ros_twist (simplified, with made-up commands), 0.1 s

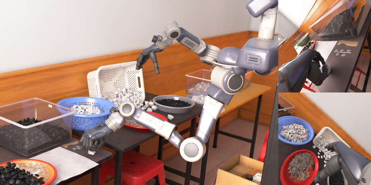R 577 24 279, 0 0 -100, 100 0 0, 96, tips 15 -12 123, 21 106 124, 4 106 125, -13 107 122, -28 104 102. L 519 491 11, 12 17 -98, -56 -80 -21, 0, tips 18 -39 103, 19 -57 107, 6 -44 68, -10 -40 60, -21 -40 54. Camera -501 1616 717, 55 -79 -28, -81 -59 7

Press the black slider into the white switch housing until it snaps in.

right_twist: {linear: {x: 0.000, y: 0.000, z: 0.000}, angular: {x: 0.00, y: 0.00, z: 0.00}}
right_gripper: {position: 0.096}
right_thumb: {thumb_x: 0.000, thumb_y: 0.000, thumb_z: 0.000}
right_index: {index_x: 0.000, index_y: 0.000, index_z: 0.000}
right_middle: {middle_x: 0.000, middle_y: 0.000, middle_z: 0.000}
right_ring: {ring_x: 0.000, ring_y: 0.000, ring_z: 0.000}
right_little: {little_x: 0.000, little_y: 0.000, little_z: 0.000}
left_twist: {linear: {x: 0.002, y: -0.001, z: 0.043}, angular: {x: 0.01, y: -0.01, z: -0.04}}
left_gripper: {position: 0.000}
left_thumb: {thumb_x: 0.000, thumb_y: 0.000, thumb_z: 0.000}
left_index: {index_x: 0.000, index_y: 0.000, index_z: 0.000}
left_middle: {middle_x: 0.000, middle_y: 0.000, middle_z: 0.000}
left_ring: {ring_x: 0.000, ring_y: 0.000, ring_z: 0.000}
left_little: {little_x: 0.000, little_y: 0.000, little_z: 0.000}
